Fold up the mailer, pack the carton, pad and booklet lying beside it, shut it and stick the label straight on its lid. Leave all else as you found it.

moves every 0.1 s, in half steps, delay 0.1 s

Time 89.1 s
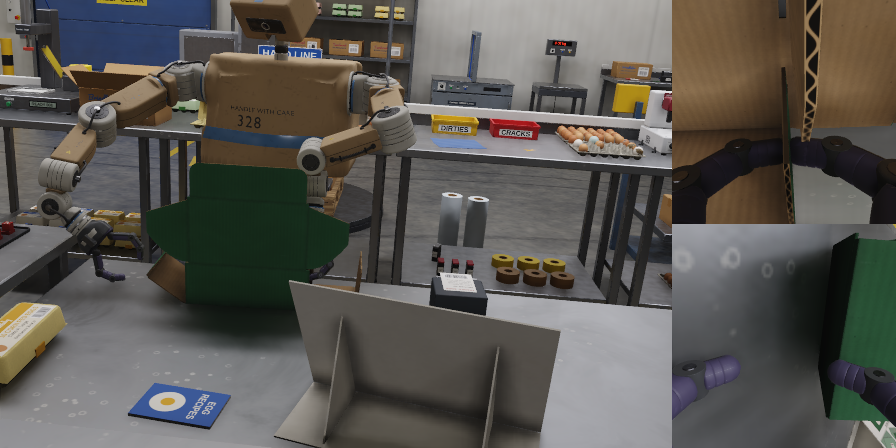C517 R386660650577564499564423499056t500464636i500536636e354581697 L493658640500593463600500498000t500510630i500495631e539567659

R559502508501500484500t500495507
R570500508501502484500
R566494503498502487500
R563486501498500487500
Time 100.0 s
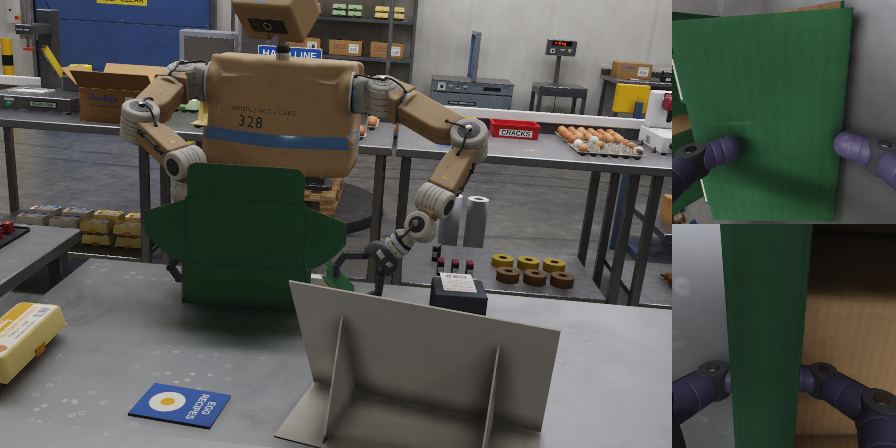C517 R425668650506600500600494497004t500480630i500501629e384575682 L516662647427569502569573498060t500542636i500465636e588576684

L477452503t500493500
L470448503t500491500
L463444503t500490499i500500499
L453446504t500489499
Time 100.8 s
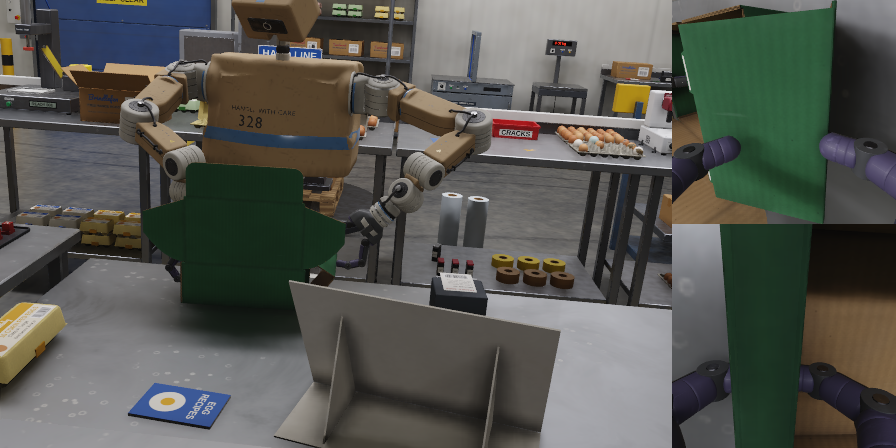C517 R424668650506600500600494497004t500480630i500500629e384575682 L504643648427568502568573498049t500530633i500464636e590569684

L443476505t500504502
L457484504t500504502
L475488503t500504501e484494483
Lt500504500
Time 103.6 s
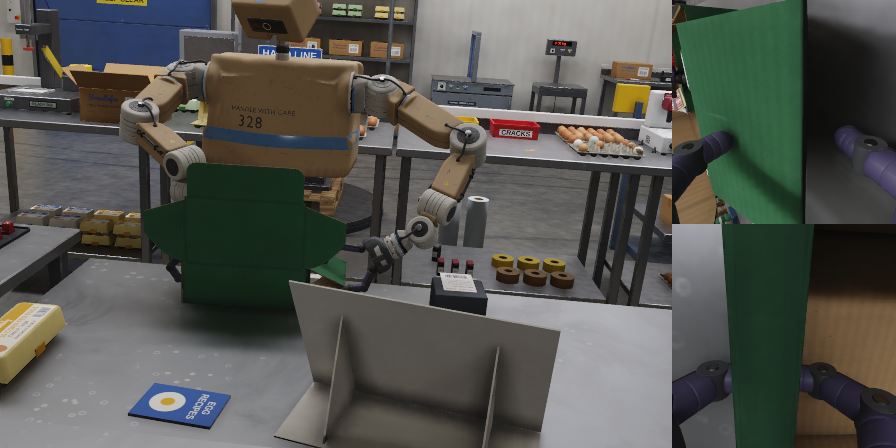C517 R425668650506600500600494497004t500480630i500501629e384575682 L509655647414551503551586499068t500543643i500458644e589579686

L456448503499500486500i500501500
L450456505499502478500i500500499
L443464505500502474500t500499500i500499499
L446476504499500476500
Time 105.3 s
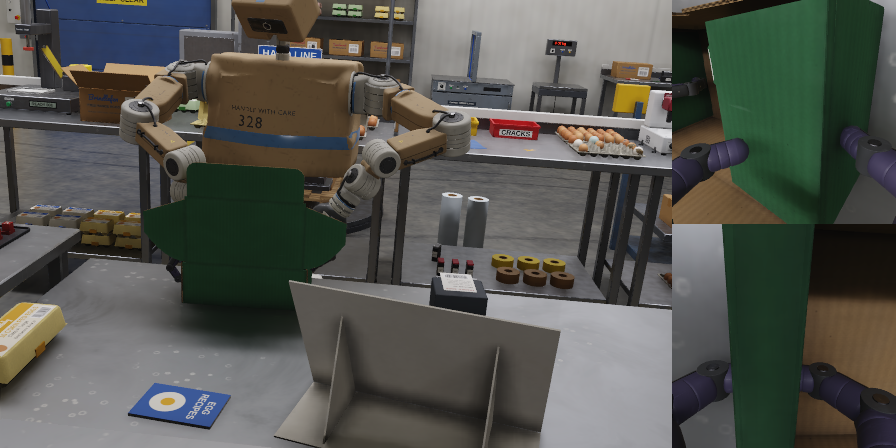C517 R425668650506600500600494497004t500480630i500501629e384575682 L487645648443582502582557498057t500545643i500471631e573569670

L492532502498500473500i500512500
L495534504499500471500t500495499i500503500
L498534503501500472500t500488496i500501498
L501532503499500471500
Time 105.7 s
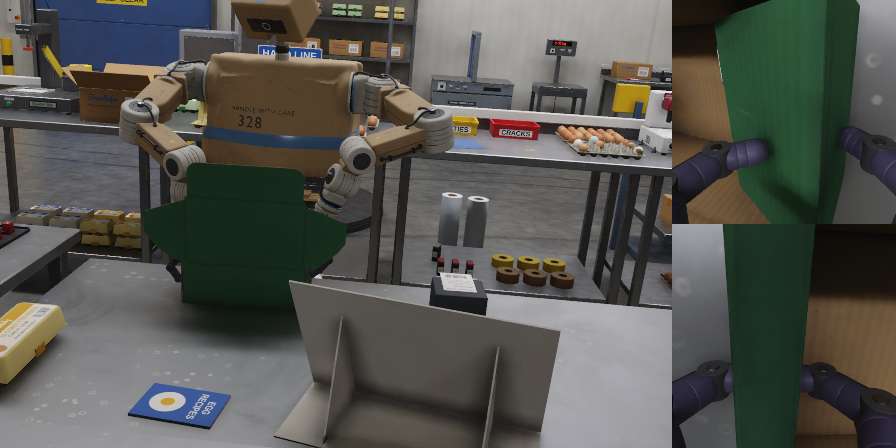C517 R425668650506600500600494497004t500480630i500501629e384575682 L486652648461592501592539497044t500544643i500483631e562567663

L502530504498500473500t500489492i500504498
L502526504499500476500t500493494i500506499
L505524503500500477500i500506498
L505522503499500478500t500496498i500506498
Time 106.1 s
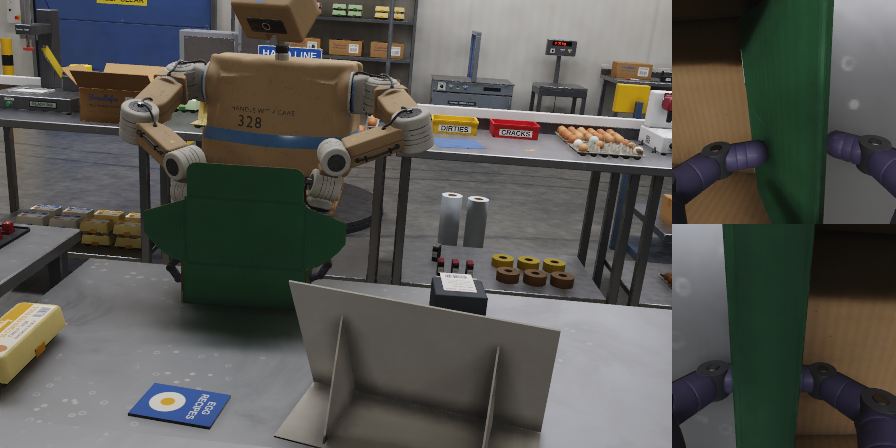C517 R425668650506600500600494497004t500480630i500501629e384575682 L488658647480598501598520497033t500533635i500484629e549567660

L508520502498500480500t500496497i500507497
L510520504500500481500i500507498
L512518503501500484500t500497499i500507498
L514516504500500488500t500497500i500507498
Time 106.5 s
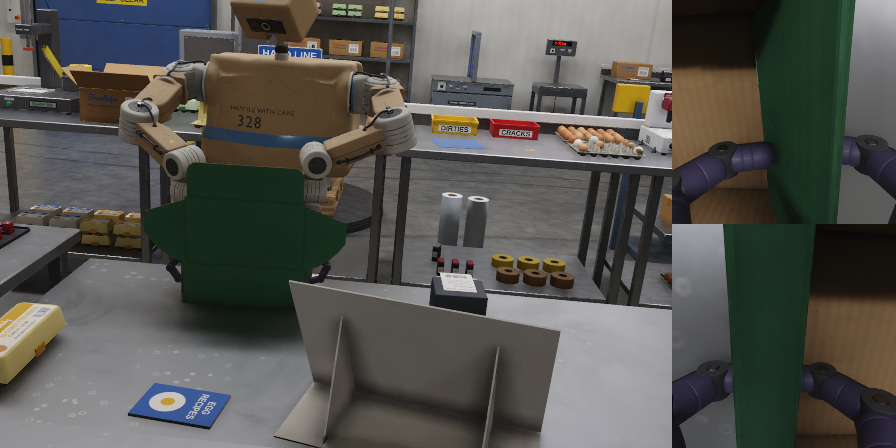C517 R425668650506600500600494497004t500480630i500501629e384575682 L489662647494600500600506496025t500530632i500487627e539568659

L517512503500500493500t500497499i500508497
L517510503t500491495i500511498
L517508503t500491495i500512498
L517508503t500492496i500512498
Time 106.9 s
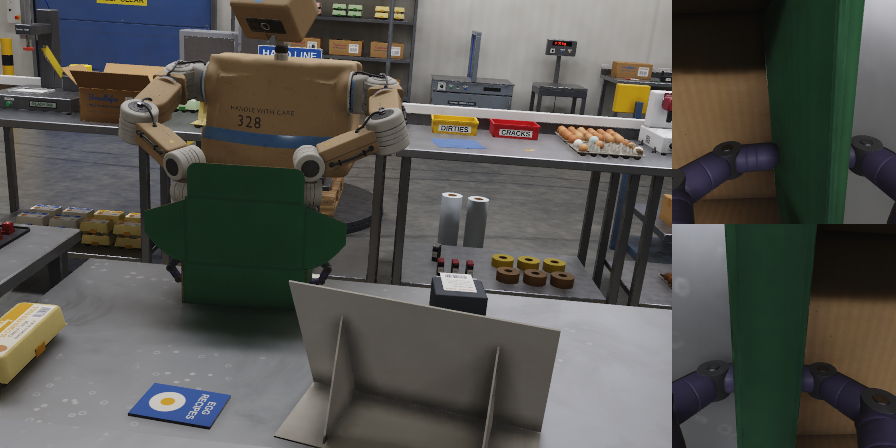C517 R425668650507600500600493497004t500480630i500501629e385575682 L490664647500600500600500496018t500525630i500491625e536568659

L515506502t500493498i500513497
L514506504t500493498i500513495
L512506503t500493498i500514494
Lt500492498i500515493
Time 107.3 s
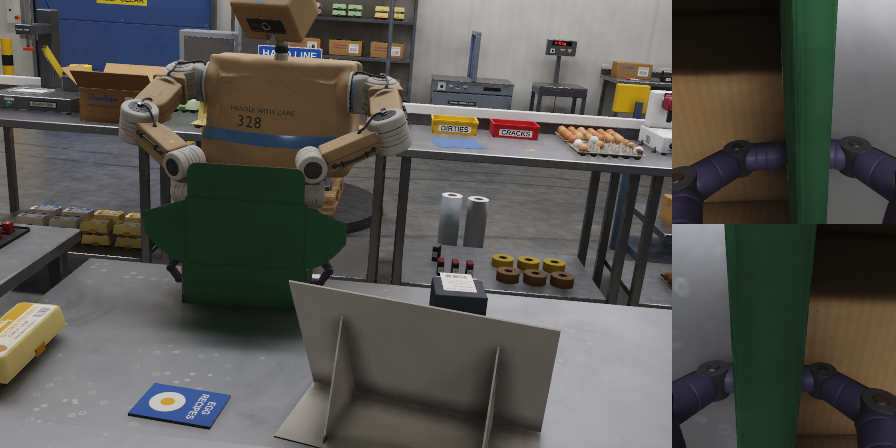C517 R425668650507600500600493497004t500480630i500501629e385575682 L492665647500600500600500496006t500519628i500496626e537569659

Li500516492
Li500515492
Lt500496499i500513494
Lt500498500i500509496
L505510503501498506500t500499501i500508497
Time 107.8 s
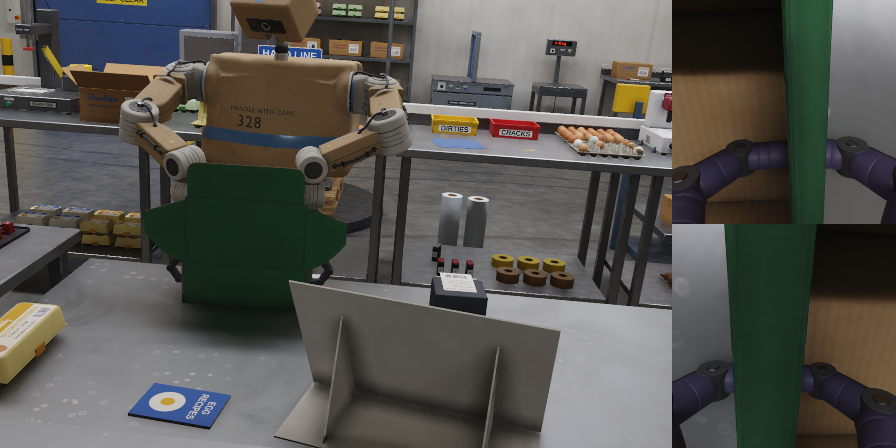C517 R425668650507600500600493497004t500480630i500501629e385575682 L492665647500600500600500496005t500518629i500497627e537569659

L502514504501498510500t500500501i500507497
L501516503501500510500
L498516503501500510500i500505498
L500518504t500499500i500504499
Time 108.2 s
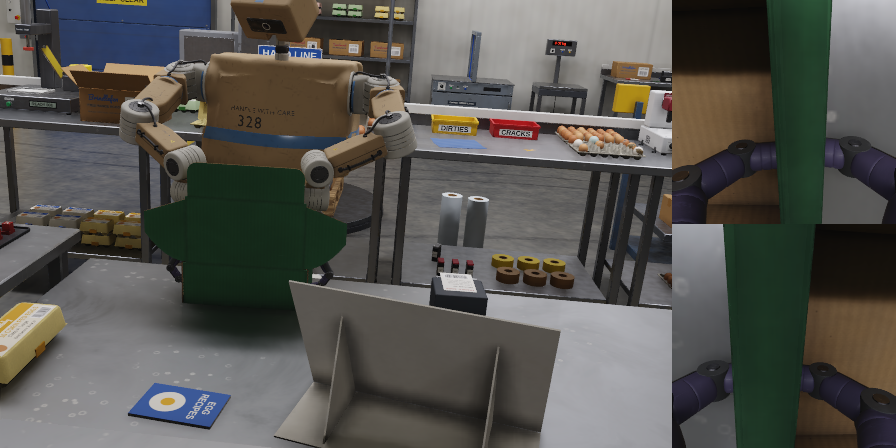C517 R425668650506600500600494497004t500480630i500501629e385575682 L491666647495600500600505497005t500520630i500498627e540570659

L500520504
L501522506i500502500
L501528506t500497499i500500502
L502532504
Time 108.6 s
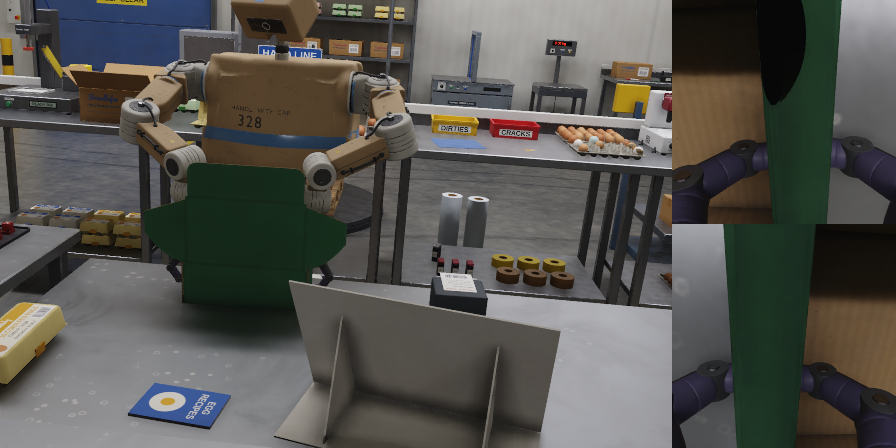C517 R425668650507600499600493497004t500480630i500501629e385575682 L491668647493600500600507497005t500521630i500499627e541571659

L501534506t500497499
L501532506
L503528507
L503518507
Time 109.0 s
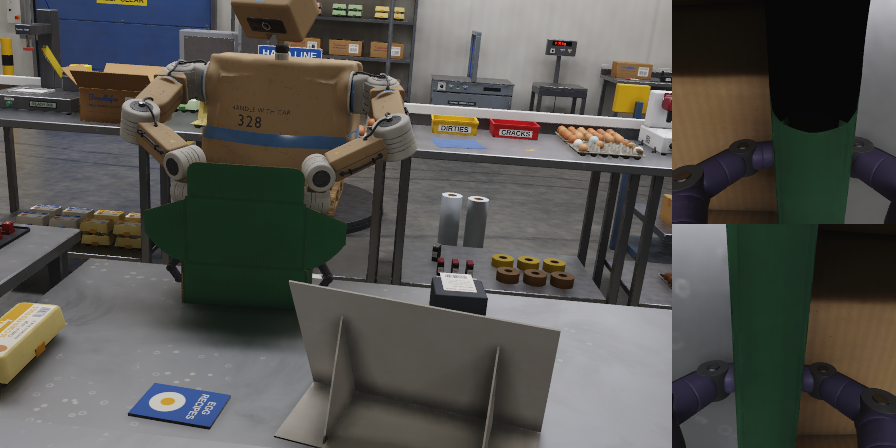C517 R425668650506600500600494497004t500480630i500501629e385575682 L491669647493600499600507497006t500521629i500498629e540572660

L503506507
L501504506
Lt500498499
hold
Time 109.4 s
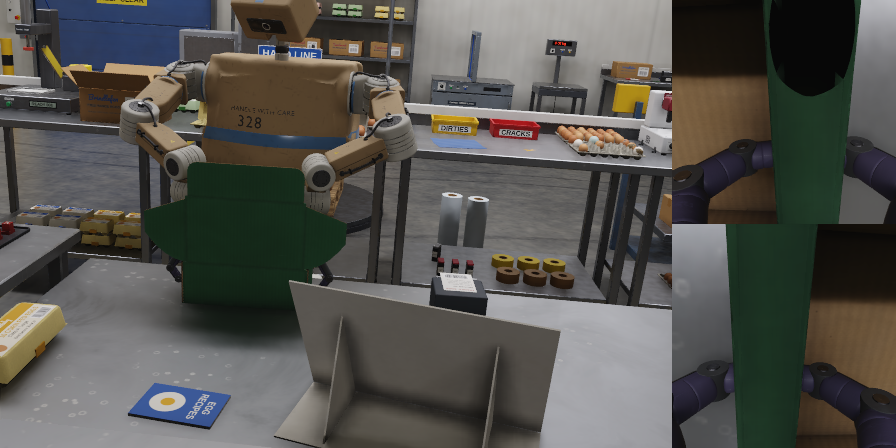C517 R425668650506600500600494497004t500480630i500501629e385575682 L491668647493600500600507497006t500521630i500498629e540572659

hold
R500502504t500508497i500490494 L501504506t500499500
R501498506t500500499i500499500 L501500506t500499500i500500501
R501494506t500498500i500502500 L501494506t500502500i500498500e501492498
R502486504t500496500i500504500 L502488504t500504500i500495500
R501472503t500492500i500517500 L502476504t500509500i500482500
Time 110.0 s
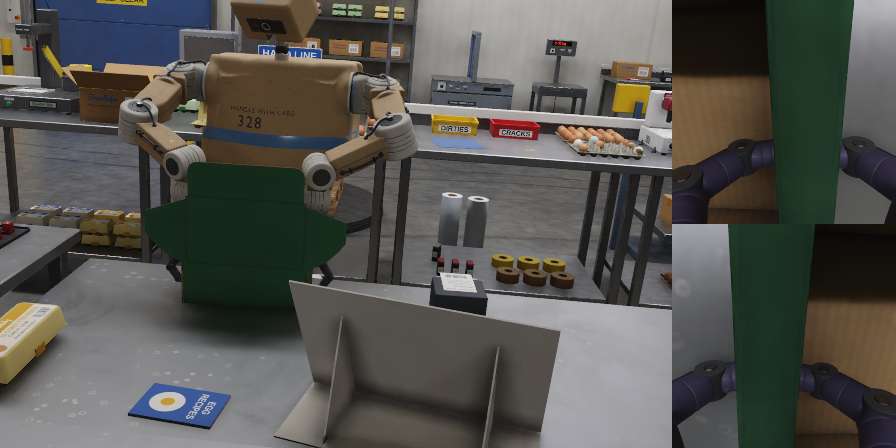C517 R425668650507600500600493497007t500478630i500502630e384575682 L491668647493600500600507497008t500522630i500497630e541571659

R500456504t500487500i500524499 L501458506i500481501
R501432503t500494500i500518500 L501432503t500501500
R501410503t500502500i500509500e491430492 L499410502t500495500
R501398503t500509500i500502501e496404491 L499400502t500494500
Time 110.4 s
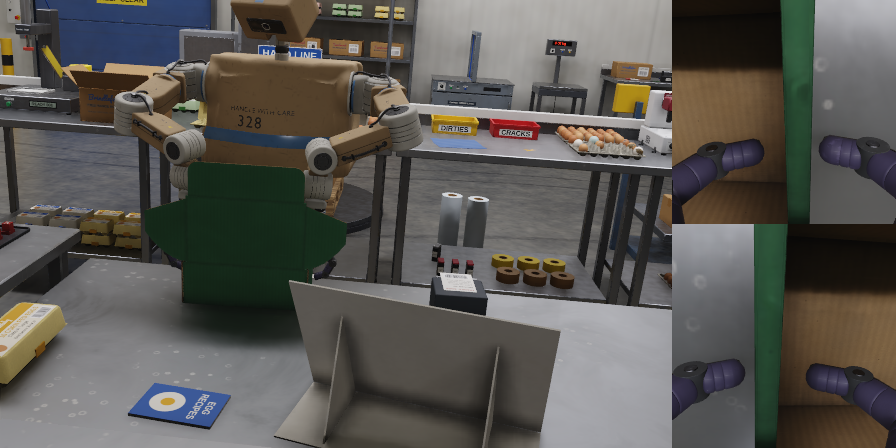C517 R425656650507600499600493497038t500468630i500523630e382570681 L491657647492600500600508497033t500529630i500479630e543565659

R498400503e498402496 L501402503e503420499
R498438503e501442498 L501438503
Re504478498 Lt500499500
R501498503
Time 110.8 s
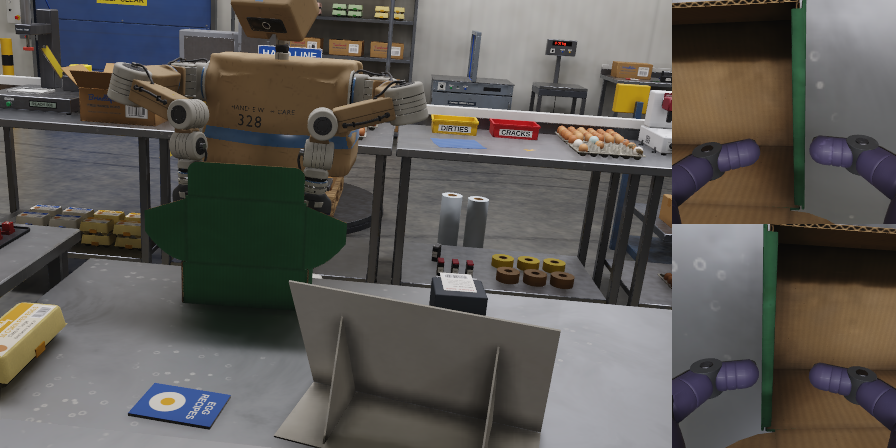C517 R425640650507600499600493497031t500476630i500523631e380552681 L491641648492600500600508497030t500524630i500477630e545551659

hold
hold
hold
R498498503
R496498502 L502498504
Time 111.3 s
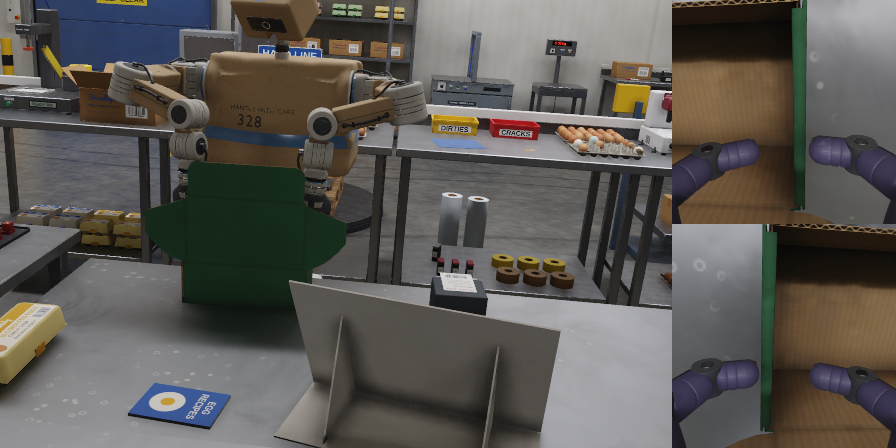C517 R425640650507600500600493497030t500476630i500523631e380552680 L491641647492600500600508497030t500524630i500477630e545551659

hold
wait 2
Rt500498502i500502502
Rt500489509i500512511
Rt500472516i500531517
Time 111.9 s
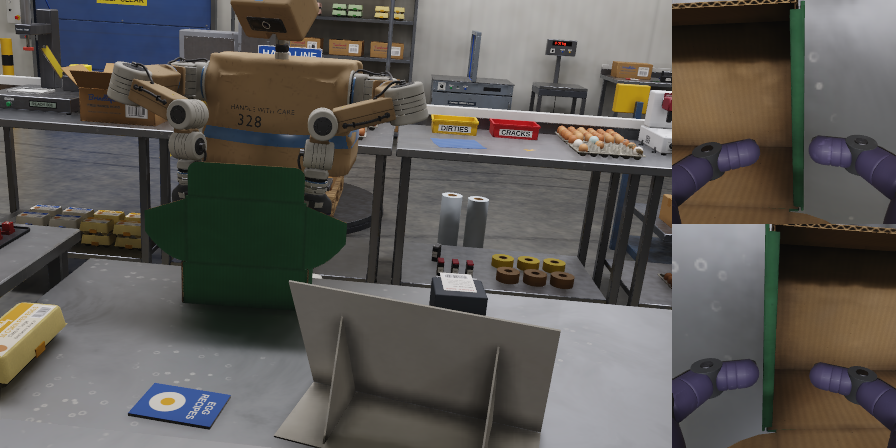C517 R425640650507600500600493497033t500475632i500525632e380552681 L491641648492600500600508497030t500524630i500477630e545551659

Rt500461514i500538514
Rt500464507i500533506
Rt500478500i500520500
Rt500488498i500512498
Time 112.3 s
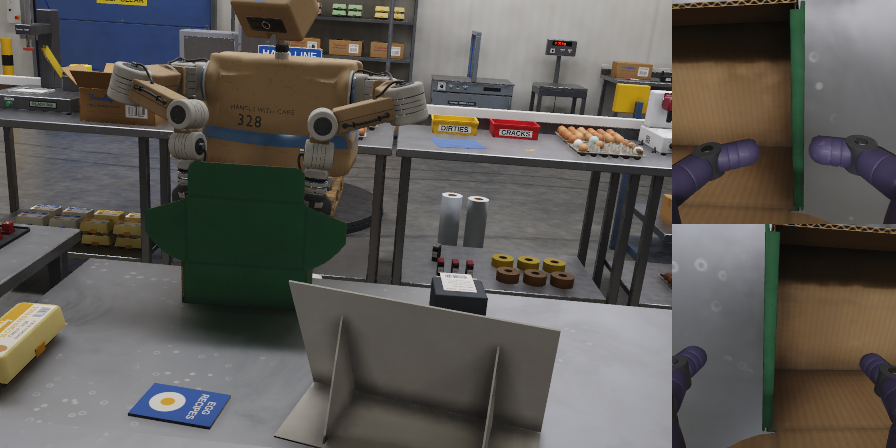C517 R425641650507600500600493497109t500437648i500562648e380552681 L491641648492600500600508497030t500524630i500477630e545551659

hold
hold
R454478509495504497500t500506500i500495500e452474517 L543486515499502509500
R409460514489508495500t500506500i500495500e404460537 L586474527498504518500
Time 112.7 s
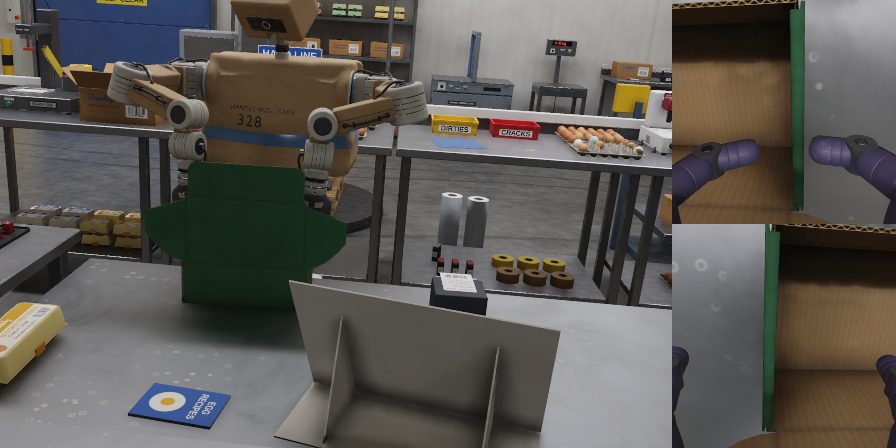C517 R424640650507600500600493497126t500425646i500574647e380552681 L492641648491600501600509497030t500524630i500477630e545551659

R391458517489512495500t500503500i500499500 L603466535499504521500
R387464513490514496500t500506502i500490503 L601466538500504519500
R382476509491518499500t500501500i500499500 L601468541501504517500
R383484508493520500500t500506501i500489502 L598466544502504515500
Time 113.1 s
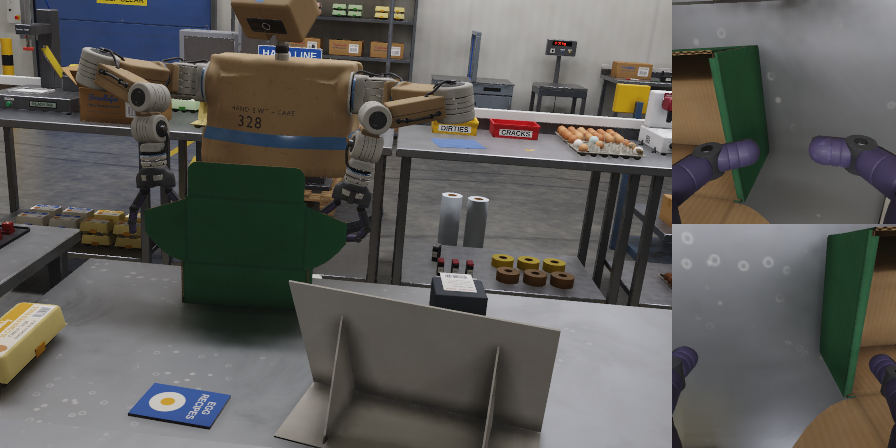C517 R400632652510599490599489489116t500433647i500566648e358546691 L513634655477597500597523494030t500524630i500477630e575551669

R382492509494520501500t500511502i500481502 L596466547502502513500
R381494511495522504500t500498499i500504498e443498559 L593466550503502511500
R380498516497524505500t500494498e451500557 L593464555504500509500
R382502519497526505500e461504551 L589462557506500509500
